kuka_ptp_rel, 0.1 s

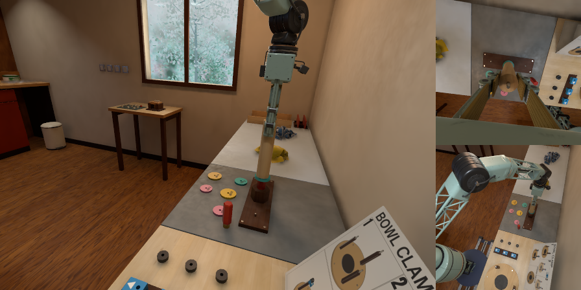R joints 41 52 72 1 56 -132, 743 -625 316, 0 2 -100, -100 0 0, 46. Torso joints 288. Base. Camera 0 -654 516, 90 26 -36, 30 -95 5

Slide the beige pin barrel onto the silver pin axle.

PTP_REL {A1 0.00, A2 -0.04, A3 0.15, A4 0.00, A5 -0.11, A6 0.00}
GRIP(74.4)
